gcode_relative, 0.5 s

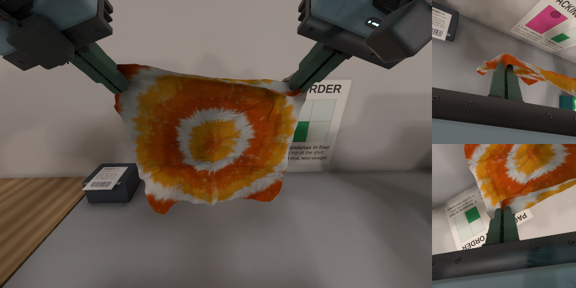R 540 -122 360, 68 23 -70, -1 95 31, 2. L 542 144 359, 68 -24 -69, -1 -95 32, 2. Base. Head 0 24. Camera 251 0 391, 91 0 -41, 0 -100 0

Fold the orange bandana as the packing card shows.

T1 G91 G1 X-64.9 Y-9.4 Z-16.4 A0.7 B13.3 C4.0 S3.1
T2 G91 G1 X-63.9 Y-7.3 Z-18.1 A-0.5 B13.1 C-4.1 S1.4
